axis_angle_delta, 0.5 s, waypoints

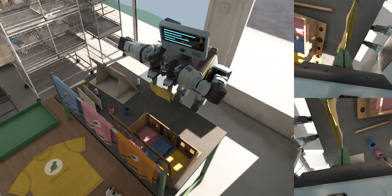R 370 -87 239, 2 1 -100, 100 3 3, 2. L 364 43 240, 0 0 -100, -100 -3 0, 2. Base. Camera 1260 605 1242, -53 -45 -72, -65 76 0

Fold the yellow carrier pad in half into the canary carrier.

right position: 0.0 0.1 0.0; rotation: -0.88 0.24 0.42 0.1; gripper: 0.0
left position: 0.0 0.1 0.0; rotation: -0.59 0.29 -0.75 0.1; gripper: 0.0
base: 3.9 7.4 6.6
